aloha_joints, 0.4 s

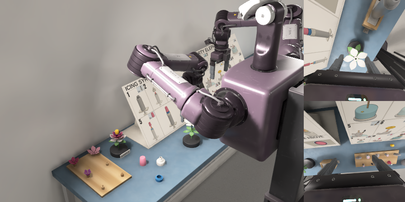R joints 137 58 -139 96 -81 22 118, 478 -389 197, 0 0 -100, 3 -100 0, 110. L joints 111 5 -108 106 -69 15 120, 374 -44 117, 0 0 -100, -94 -33 0, 67. Torso joints 744. Base. Camera -390 903 922, 63 -59 -50, -70 -72 -3
[1.929, 0.085, -1.888, 1.852, -1.196, 0.262, 2.098, 0.61, 2.400, 1.010, -2.424, 1.681, -1.413, 0.388, 2.066, 1.00, 0.744, 0.000, 0.000, 0.000]

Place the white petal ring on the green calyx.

[1.871, 0.067, -1.932, 1.829, -1.165, 0.201, 2.089, 0.57, 2.400, 1.010, -2.423, 1.682, -1.413, 0.388, 2.067, 1.00, 0.744, 0.000, 0.000, 0.000]
